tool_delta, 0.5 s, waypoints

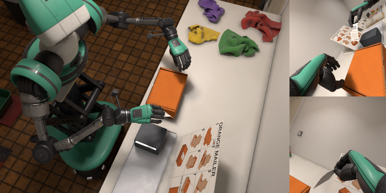R 68 1059 597, 74 62 27, 67 -72 -18, 0, tips 13 45 122, 19 52 124, 4 51 124, -12 50 121, -28 51 109. L 172 1118 886, 24 90 -37, -32 43 84, 40, tips 15 -19 124, 21 -75 126, 4 -74 126, -13 -76 122, -28 -77 109. Base. Camera 2073, 0 84 54, 100 0 0

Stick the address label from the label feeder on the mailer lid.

R501500500500500500501t512516493i501484492m501495497r500499501l500500500 L499501500500500500499t500500500i500500500m500500500r500500500l500500500 B487607424
